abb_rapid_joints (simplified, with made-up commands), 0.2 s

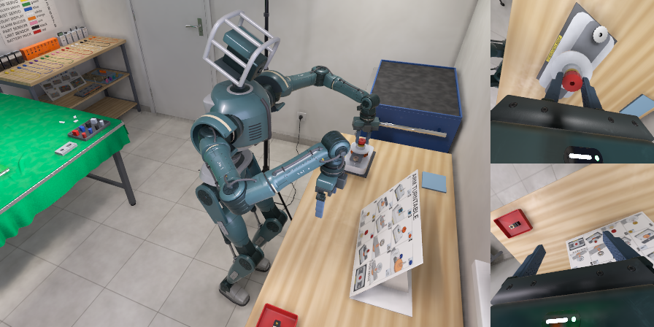R joints 90 44 -64 90 90 -116 46, 487 -252 317, 0 0 -100, 0 100 0, 110. L joints 76 72 -82 96 85 -86 -42, 445 417 128, 0 1 -100, 91 41 0, 35. Torso joints 413. Base. Camera 669 -992 1037, -42 67 -61, 86 51 -3
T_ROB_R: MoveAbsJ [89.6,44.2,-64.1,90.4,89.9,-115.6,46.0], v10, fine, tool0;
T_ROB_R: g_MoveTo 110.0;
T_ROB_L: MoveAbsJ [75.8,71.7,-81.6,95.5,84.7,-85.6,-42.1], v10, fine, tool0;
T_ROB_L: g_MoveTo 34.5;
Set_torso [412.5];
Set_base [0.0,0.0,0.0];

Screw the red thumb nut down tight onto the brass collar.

T_ROB_R: MoveAbsJ [89.3,44.3,-64.2,90.5,89.7,-115.3,46.0], v10, fine, tool0;
T_ROB_L: MoveAbsJ [75.6,71.3,-81.7,95.0,84.8,-85.8,-71.7], v10, fine, tool0;
T_ROB_L: g_MoveTo 23.6;
Set_torso [414.9];
Set_base [0.0,-0.1,0.0];
